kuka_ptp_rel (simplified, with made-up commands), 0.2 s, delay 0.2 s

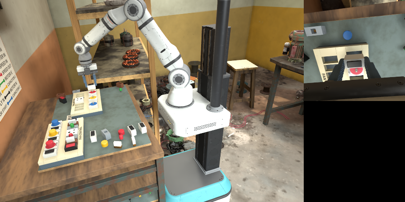R joints 28 26 98 0 56 64, 534 -249 97, 0 0 -100, -100 3 0, 45. Torso joints 434. Base. Camera 485 962 566, -23 -85 -47, -95 30 -7

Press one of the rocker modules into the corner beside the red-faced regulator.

PTP_REL {A1 -0.09, A2 0.71, A3 0.61, A4 0.00, A5 -1.31, A6 0.10}
GRIP(35.6)
